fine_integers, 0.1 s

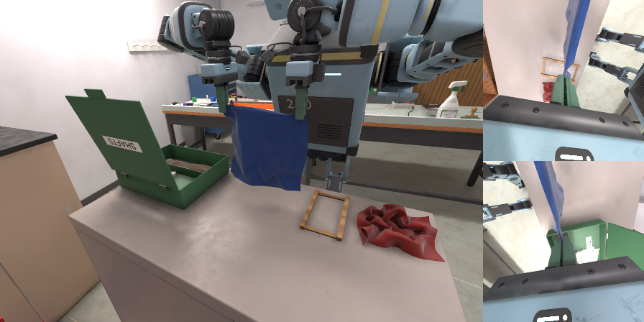R 402 -196 279, 0 0 -100, 100 -1 0, 2. L 400 31 278, 0 0 -100, -100 1 0, 3. Base. Camera 943 169 420, -78 -45 -44, -48 88 -5
40211,-19620,27905,22306,22107,66,195,40003,3093,27816,-22145,22260,-2,256,0,0,0

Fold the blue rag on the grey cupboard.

39551,-19590,27454,22269,22263,30,193,39312,3024,27363,-22142,22258,3,513,1,-14,0
